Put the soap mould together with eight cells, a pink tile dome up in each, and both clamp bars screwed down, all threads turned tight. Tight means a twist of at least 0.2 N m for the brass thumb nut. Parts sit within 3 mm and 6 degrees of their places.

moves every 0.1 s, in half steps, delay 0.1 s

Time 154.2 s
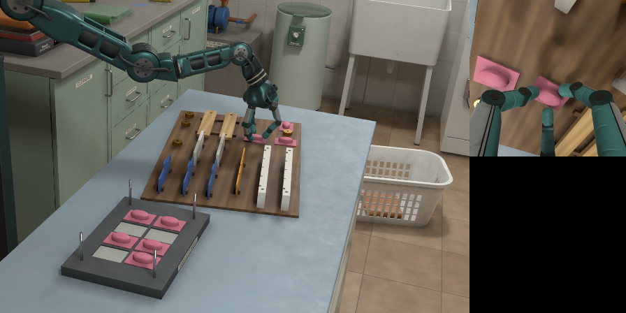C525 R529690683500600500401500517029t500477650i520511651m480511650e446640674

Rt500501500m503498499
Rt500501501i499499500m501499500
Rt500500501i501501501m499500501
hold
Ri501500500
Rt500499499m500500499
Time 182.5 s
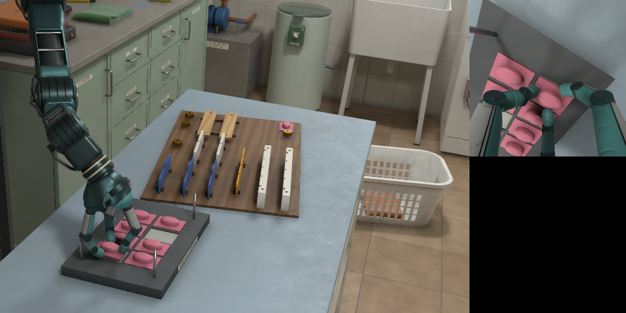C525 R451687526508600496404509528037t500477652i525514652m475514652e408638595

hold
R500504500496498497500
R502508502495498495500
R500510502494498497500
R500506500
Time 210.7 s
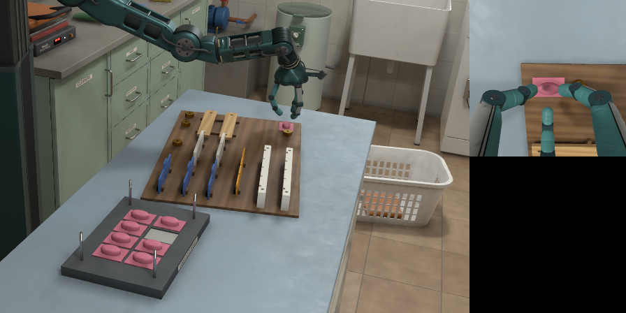C525 R553682712505600500443503418036t500474653i523513652m477513653e474632701

R500536498500498500500
R498544498
R500536498
R500522500
hold
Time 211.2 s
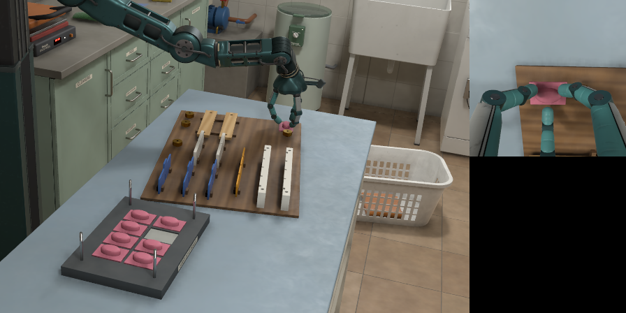C525 R553690712505600500443503418036t500474653i523513652m477513653e474632701

R500500500
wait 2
R500500500
Rt500506500i496498500m504497500
hold
Rt500506500i496497500m505497500
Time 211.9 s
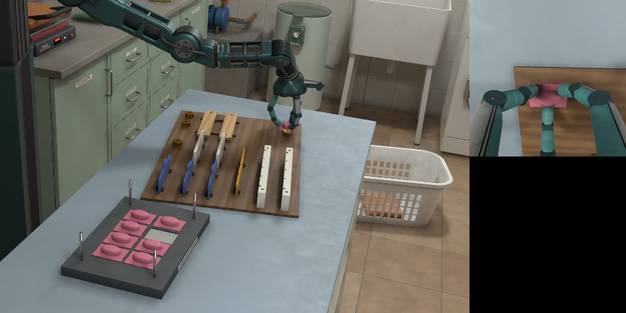C525 R553691712505600500443503418032t500477653i522512653m479512653e474633701

Rt500501500i496497500m501500500
Rt500503499i498499499m503498499
Rt500505498i496498498m506497497
R496502500500506500500
R490502501500516500500
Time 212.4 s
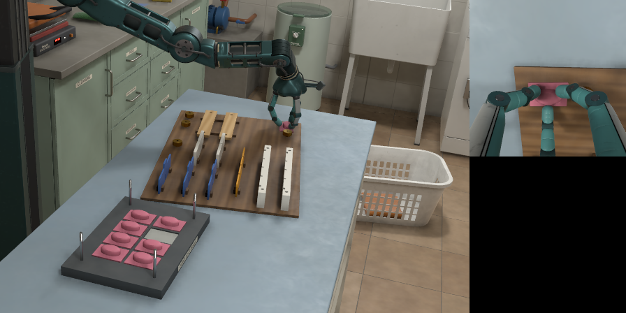C525 R553690712505600500442503418025t500481652i518511652m481511652e473634701

R484502502500526500500t500503499i497498499
R480500502500530500500
R480500502500530500500
R480502500500530500500
R480502500500530500500
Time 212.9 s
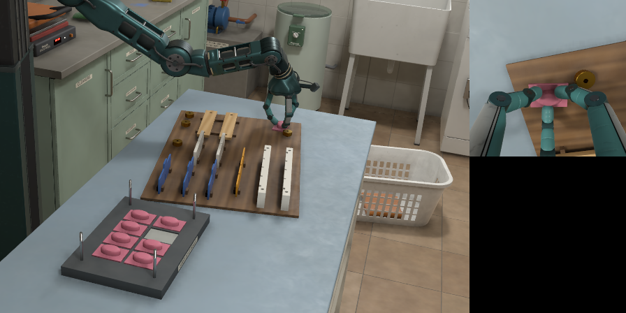C525 R548690712506600499426503433024t500481652i518510652m482511652e468644702

R480502500500530502500
R480502502500530502500
R480500502500530500500
R480502502500528500500
R482502500500528500500
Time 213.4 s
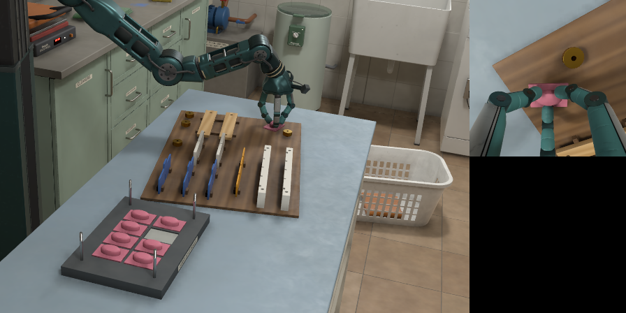C525 R543691712505600498409504458024t500481652i518510652m482511652e461653705

R486502499500522502500
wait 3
Rt500501499i498499499m502499499
Rt500499500i499500500m501500500
Ri501501500m499501500
Rt500498500i502501500m498501500
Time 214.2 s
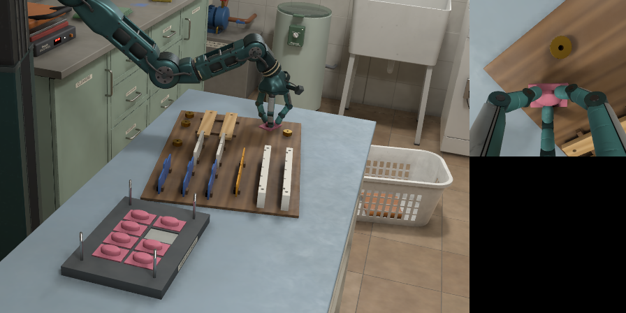C525 R541691712504600497406503467025t500481652i518511652m481511652e460655706

Rt500498500i503501500m498501500
Rt500497500i503502500m497502500
Rt500490500i508505500m492504500
Rt500488500i509505500m488507500
Rm488507500
Ri504502501m495503501
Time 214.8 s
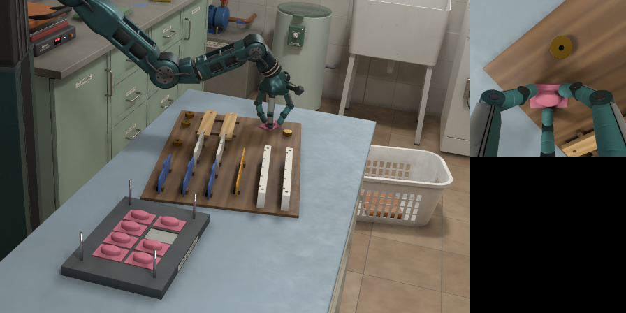C525 R541691712504600497406503467046t500469652i527515652m472516652e460655706

Rm501500501
R500498500
R500490500
R500476500500498500500
R500470500500486500500
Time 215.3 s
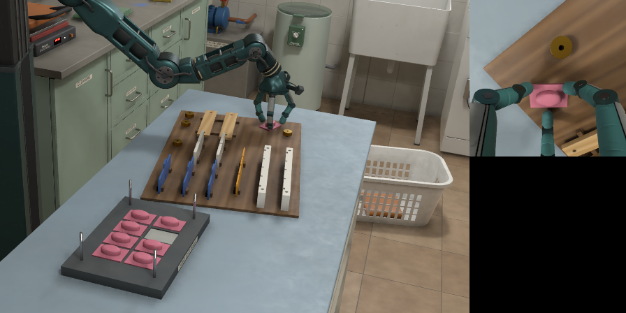C525 R541690712504600497406503467051t500467652i529517653m471517653e460654706

R498478500500466502500
R498488500502452504500
R498492500503446506500
R498492500503450506500
R498492500502458504500
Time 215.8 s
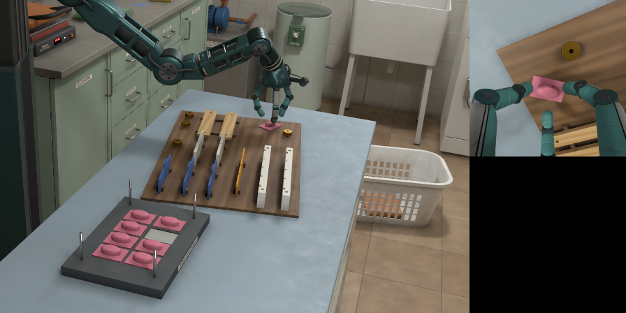C525 R540685712502600499423501436051t500467652i529517653m471517653e464649703

R500494500502472502500
R500498500
R500500500500496500500
hold
hold
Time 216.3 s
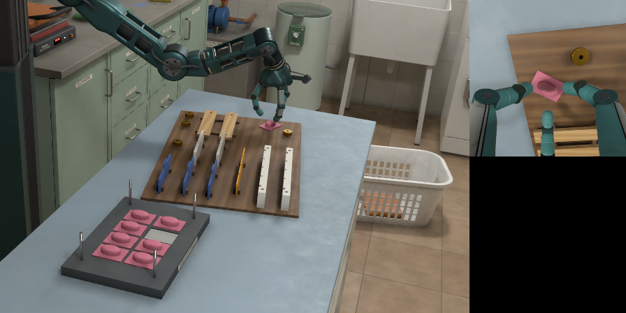C525 R540684712500600500435500424051t500467652i529517653m471517653e466647702

R498518500500496502500
R496536500500494502500
R496542500500494500500
R498532498
R500518498
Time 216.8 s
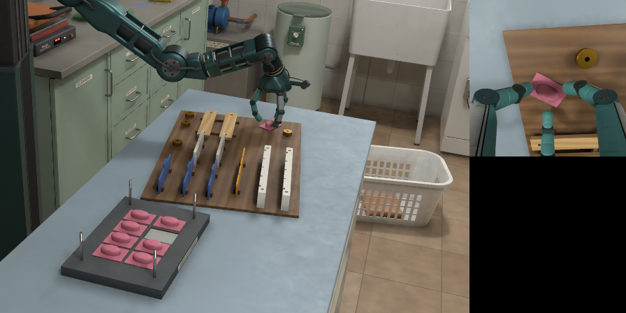C525 R540690712500600500438500422051t500467652i529517653m471517653e465648701

hold
R500502500
Rt500500501
Rt500502501i497498500m503498500
Rt500504501i495497500m505497500
Rt500505500
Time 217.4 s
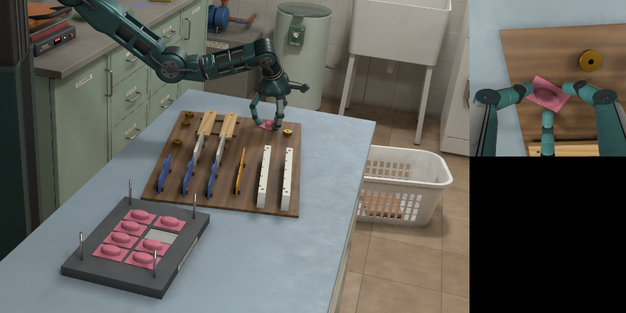C525 R540692712500600500438500422048t500468653i528516653m472516653e465649701

Rt500506500i495497500m505497500
Rt500506500i495497500m505497500
Rt500506500i499500500m501499500
Rt500506499
Rt500502499i496497498m504497498
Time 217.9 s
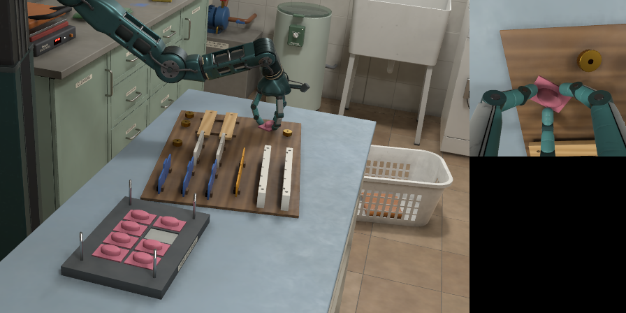C525 R540691712501600500438501422038t500475653i525514653m475514653e465649701

Rt500505498i491495497m509495497
Rt500505498i489494496m510494496
hold
R500494500
R500480500
R500454500
R500432500
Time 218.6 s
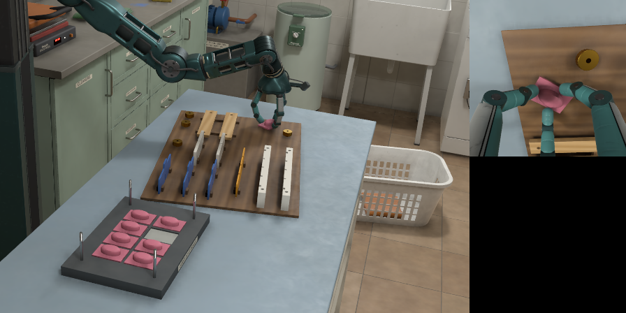C525 R540687712500600500438500422038t500476652i525514653m475514653e465648701

R500414500
R500408500
R500416500
R500432500
R500460500
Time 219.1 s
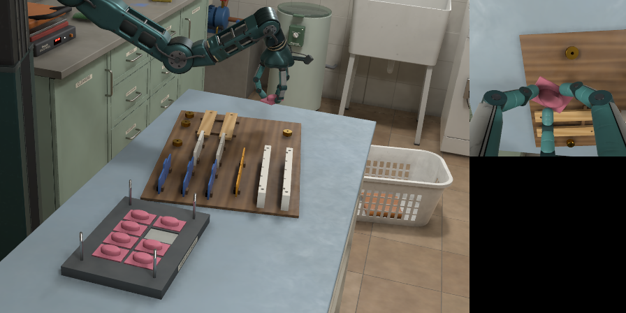C525 R540667712500600500438500422038t500476652i525514653m475514653e470640701

hold
hold
hold
hold
R500498476500506500500
R501498450500514500500
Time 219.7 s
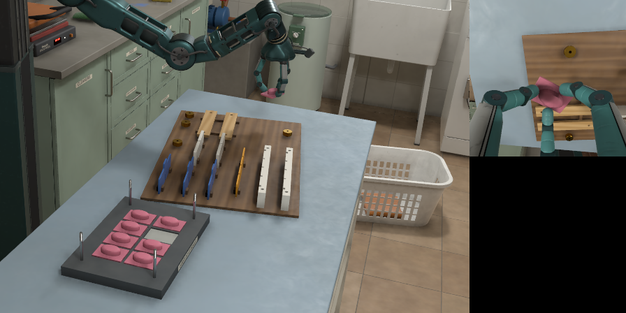C525 R540665712500600500438500422038t500476652i525514653m475514653e471638701

R502496420500522500500
R499496403500526500500
R496494391500530500500
R490494393500530498500
R486494394500530498500
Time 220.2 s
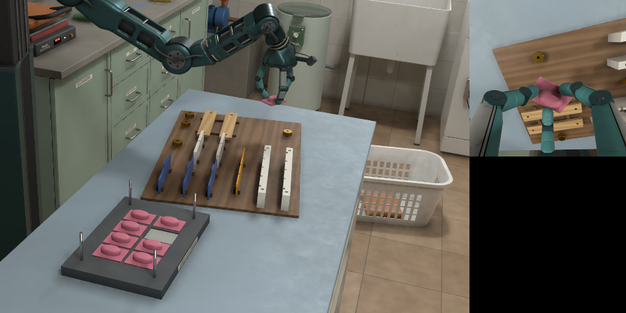C525 R540664692500600500424500435038t500476652i525514653m475514653e470638691

R482496394500530500500
R480496394498528500500
R476494393498528500500
R470496397500530498500
R466496396500530498500
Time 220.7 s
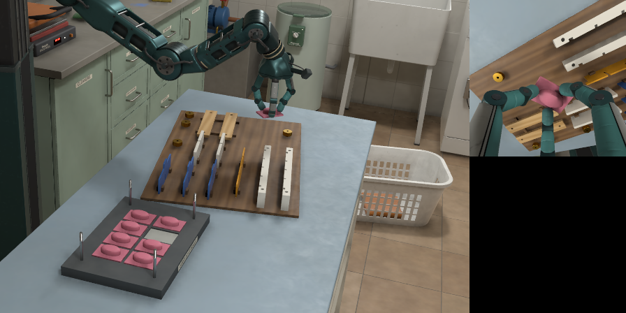C525 R534662661501600500409501459038t500476652i525514653m475514653e465639675

R461500400500530500500
R459500400498528500500
R457504403498528500500
R454508409500528500500
R462516430500522500500
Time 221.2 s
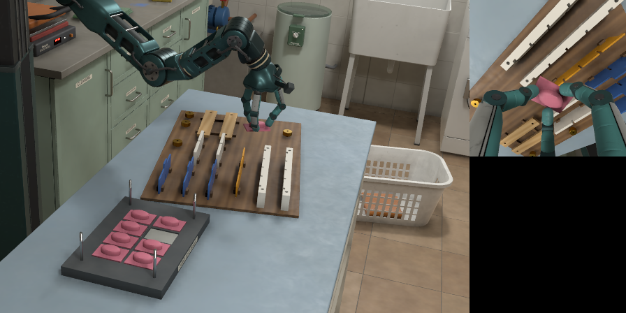C525 R524663636502600500401502485038t500476652i525514653m475514653e458640663

R474524453498514500500
R488518479498506500500
hold
R500500502
hold
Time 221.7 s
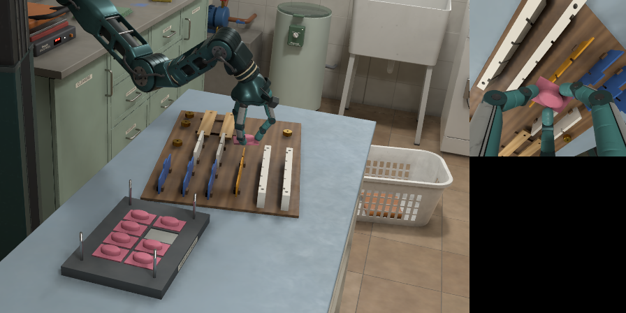C525 R519666627502600499400502494038t500476652i525514653m475514653e455642661

hold
B500500504
B499500511
B497500521
B496500531
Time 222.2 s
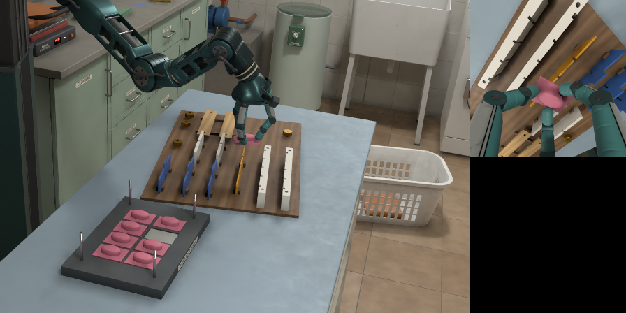C525 R521667630502600499400502492038t500476652i525514653m475514653e455642663

R500498502 B496500540
B495500547
R502500502 B494500554
R502500502 B493500561
B492500568
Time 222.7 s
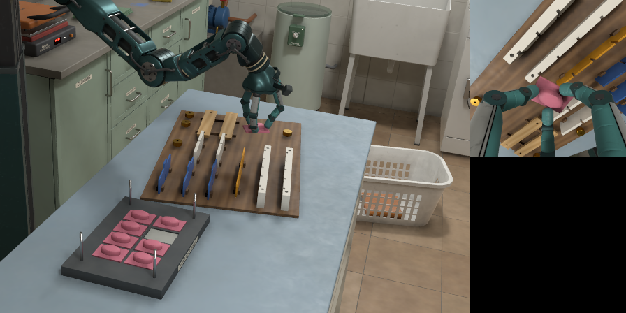C525 R528666654502600500403502476038t500476652i525514653m475514653e459642677

B491499574
B491499578
R499500502 B491499582
R499500502 B490499583
B490499587
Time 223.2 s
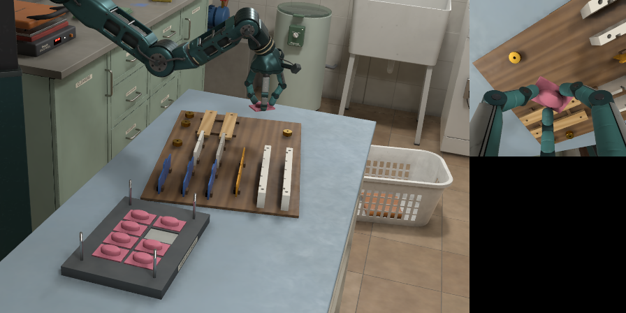C525 R532666691502600500412502453038t500476652i525514653m475514653e459642695

B490499586
B490499587
B490499586
B490499584
B491499581
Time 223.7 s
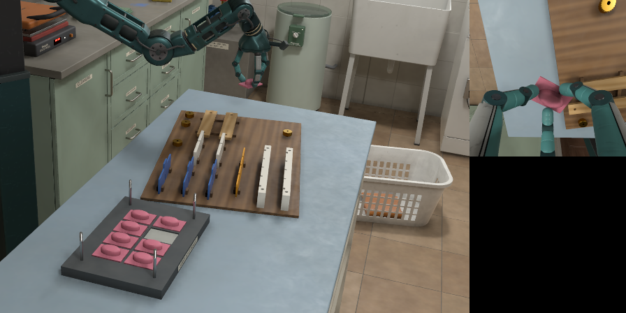C525 R523666739502600501430502428038t500476652i525514653m475514653e452642720

B491499577
B492499573
B492499567
B493499561
B494500553
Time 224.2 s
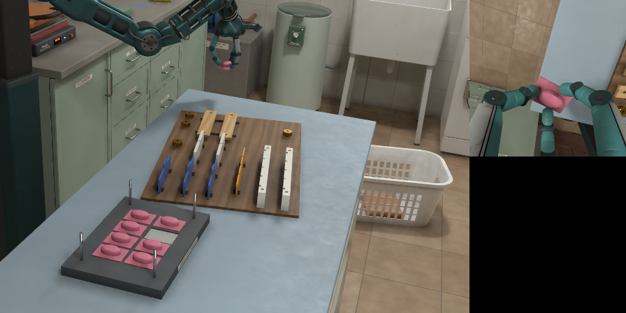C525 R501666779502600501454502411038t500476652i525514653m475514653e438642742

R501500497 B495500546
B495500538
B496500531
B498500522
R502498499 B499500513
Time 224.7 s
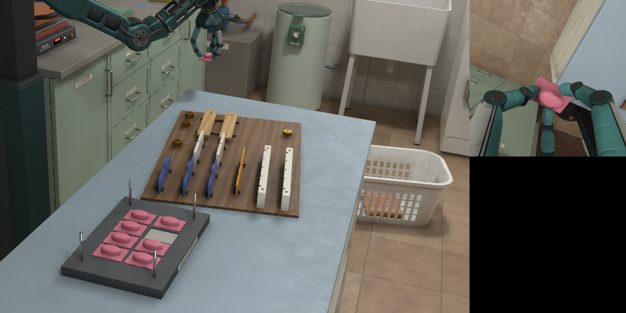C525 R486666796502600501468502405038t500476652i525514653m475514653e430642750

R504500499
hold
hold
hold
hold
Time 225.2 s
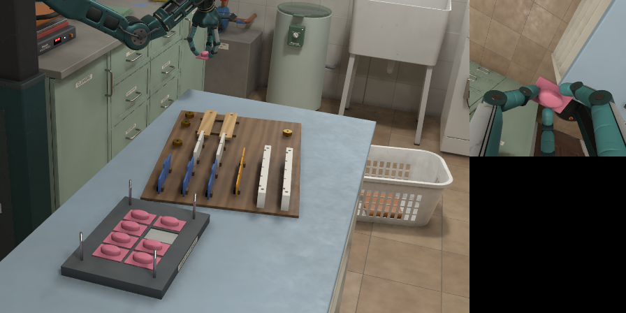C525 R485666798501600502469502405038t500476652i525514653m475514653e430642750

hold
B493500502
B480500504
B463500507
B451500509
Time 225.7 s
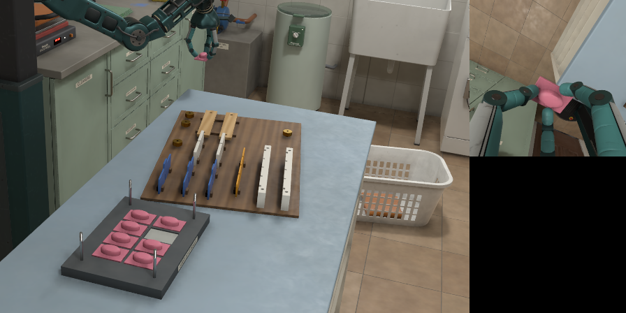C525 R482667793501600501470501405038t500476652i525514653m475514653e427642744

B444499512
B444499512
B451500510
B463500506
B480500505
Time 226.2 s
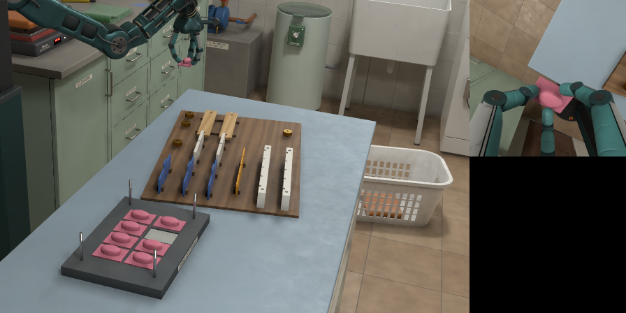C525 R470666771502600502474502404038t500476652i525514653m475514653e418642721

hold
hold
hold
hold
hold
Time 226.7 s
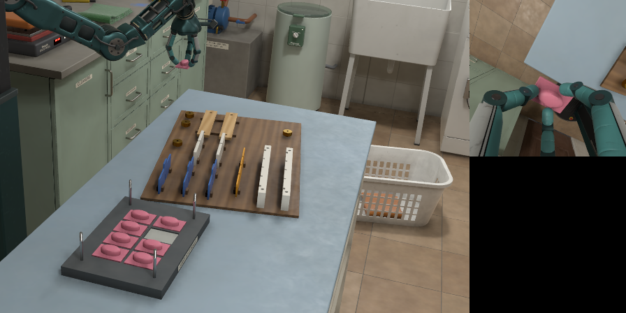C525 R470667771501600501474502403038t500476652i525514653m475514653e417642720

hold
hold
hold
hold
B500500496
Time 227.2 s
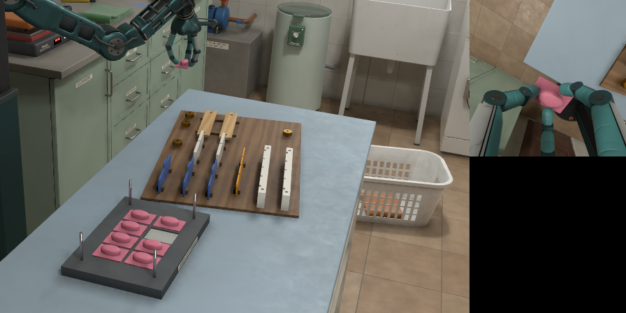C525 R470667771501600502474502403038t500476652i525514653m475514653e417642720

B501500490
B502500482
B502500475
R502500499 B502500467
B503500461
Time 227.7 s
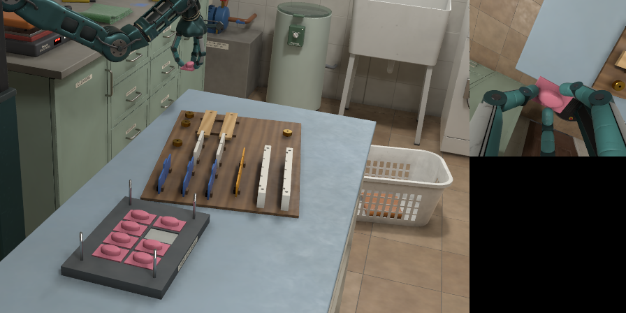C525 R476667764501600501469502405038t500476652i525514653m475514653e420642718

B504500455
R502500499 B504500449
B505500442
B505500438
R499500498 B506500433
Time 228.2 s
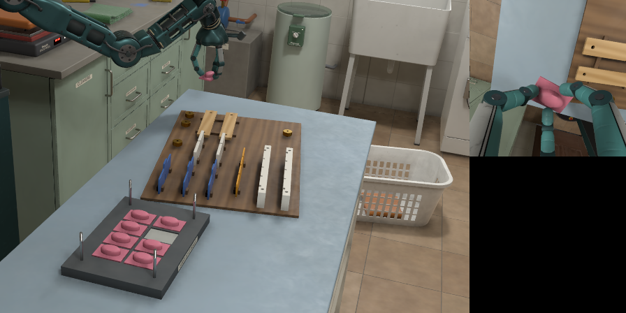C525 R496666739502600501450502413038t500476652i525514653m475514653e432641704

R499500498 B506500428
B506500423
R502500499 B506499421
B507499417
B507499415
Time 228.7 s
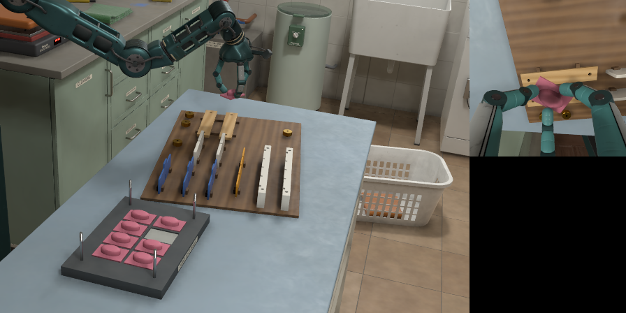C525 R513666699502600501428502430038t500476652i525514653m475514653e442641683

B507499413
B507499412
R498498499 B507499411
B507499411
B507499411
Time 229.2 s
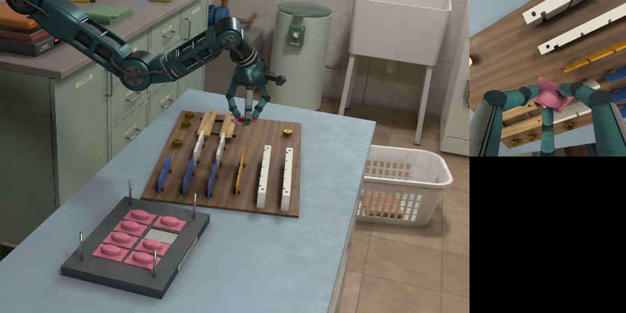C525 R519666649502600500410502456038t500476652i525514653m475514653e446641656

B507499412
B507499413
B507499416
B507499419
B507499422
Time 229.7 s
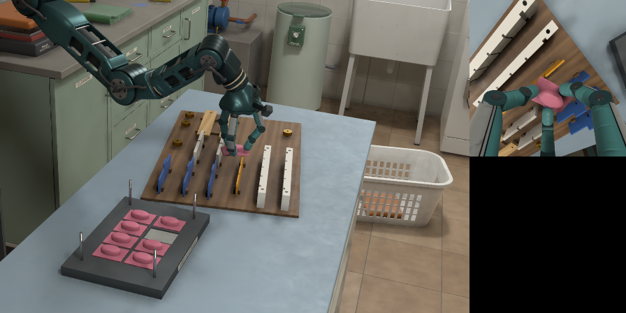C525 R509666602502600500401502485038t500476652i525514653m475514653e442641631

R500500502 B506499426
B505499430
B505499435
B505499440
B504500445
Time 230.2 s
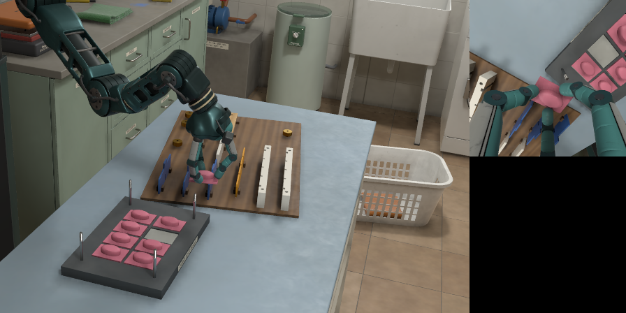C525 R494666570502600499400502508038t500476652i525514653m475514653e436641615

R502500502 B504500451
B503500458
B503500464
B502500471
B502500478
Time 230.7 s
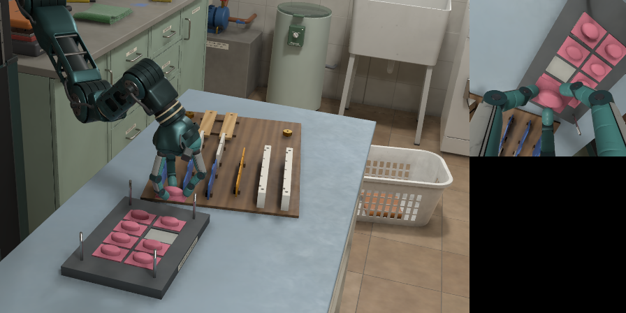C525 R478666550502600499403502525038t500476652i525514653m475514653e427641602

R500500502 B501500485
R503500503 B500500492
hold
hold
hold
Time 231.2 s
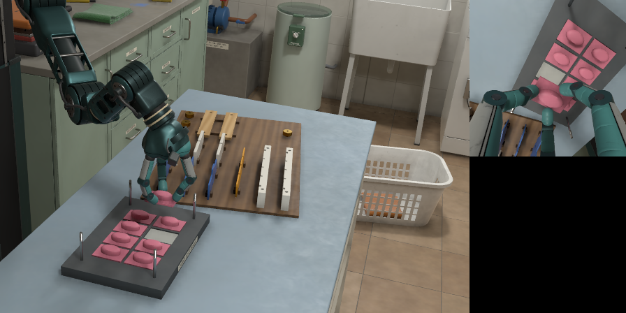C525 R475667547502600499404502527038t500476652i525514653m475514653e425642600

hold
R499520496
R499542494
R499568496
R500578498
R500574500
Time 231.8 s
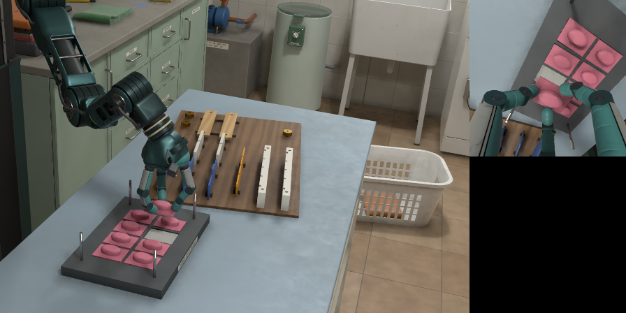C525 R475677546501600499404502527038t500476652i525514653m475514653e423646603

R500556500
R500530500
R500512500
R500500500
hold
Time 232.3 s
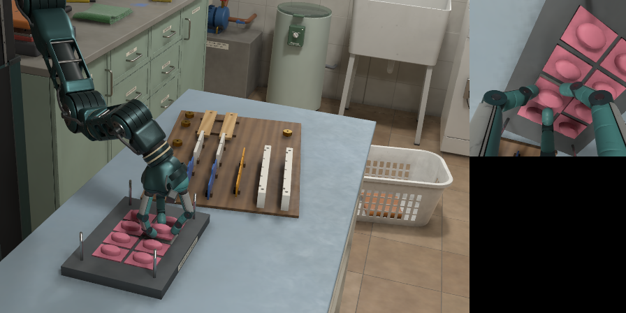C525 R475686546502600499404502527038t500476652i525514653m475514653e422649604

hold
hold
R500504500505500503500
R502508500509498504500
R501508498507498504500
R500506498
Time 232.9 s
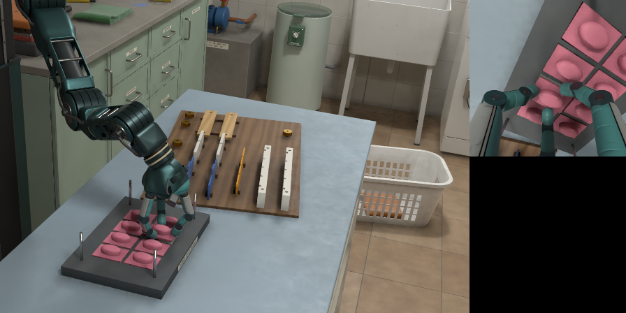C525 R475688546499600503404499526038t500476652i525514653m475514653e423646602

R501504498
R501502498
R502500500496500499500
R500500500493500498500
hold
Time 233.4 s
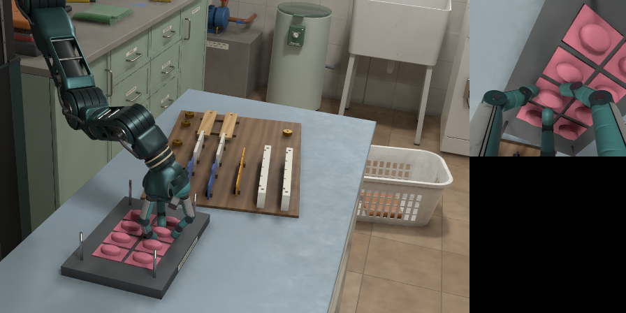C525 R475688545499600501404499526038t500476652i525514653m475514653e423646602

R500500500
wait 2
Rt500504499i491495497m509495497
Rt500499499i496498498m504498498
Rt500494500i501501499m499501499
Rt500492500i503502499m497502499
Rt500493501m496502500
Ri503502500m497502500
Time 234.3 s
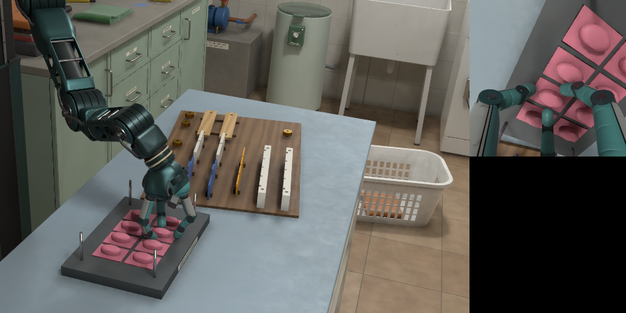C525 R475688545500600500404500526045t500469652i526515652m473515652e423647603

hold
hold
R500492500
R500480500
R500468500
R499464502
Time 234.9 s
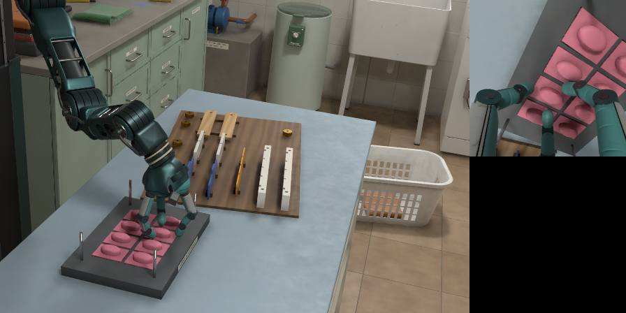C525 R475685545500600500404500526048t500468653i528516652m472516652e423646603

R500470500
R500484500
hold
hold
R507478504t500502500i498499500m502499500
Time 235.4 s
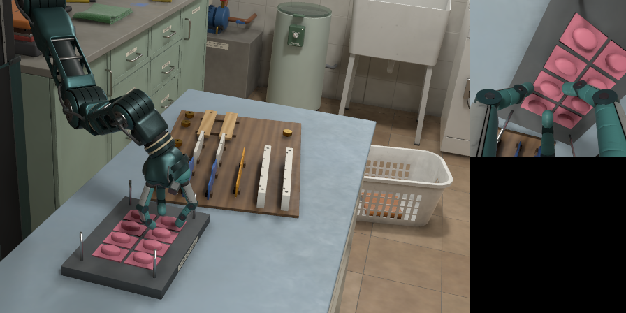C525 R475681545500600500404500526048t500468653i528516652m472516652e424645602

R517454510t500504499i496498499m504498499
R541438523501498498500t500502500i498499500m502499500
R563440538501496498500t500503499i497498499m503498499
R581452552501496496500t500499500i500500501m500500501
R589466558503496495500
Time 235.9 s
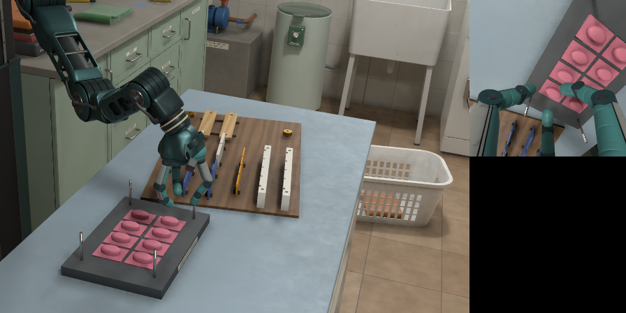C525 R487668553502600501403502524041t500472652i525514652m475514652e432639603

R590478564503494497500
R587484567503494497500
R584490572503496495500
R581494575503496495500
R578496579503494497500
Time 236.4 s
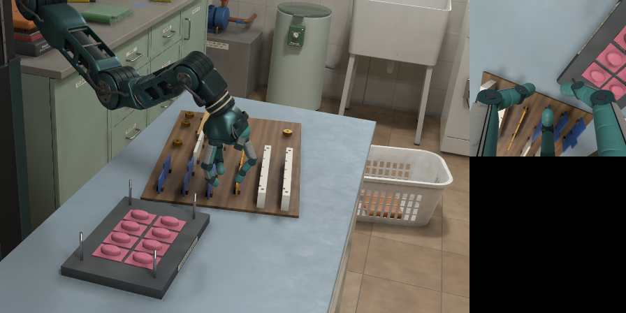C525 R510664570505600504402504520043t500470652i526515653m474515653e444634611

R576500580503494497500
R572502583505496497500
R569504586505496497500
R566506589503494497500
R564508589503494497500
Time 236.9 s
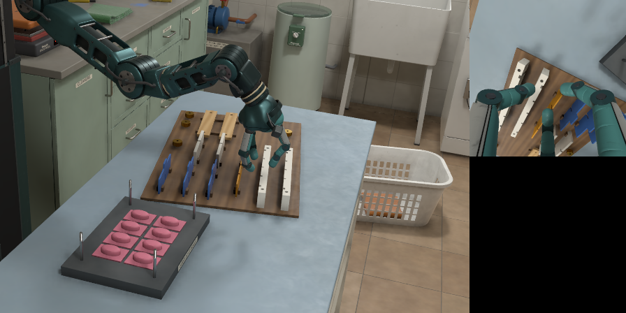C525 R528665592507599508401505516043t500470652i526515653m474515653e453630622

R560512592505496497500
R556520593505496497500
R550534593504496499500
R544542584504496499500
R530550561
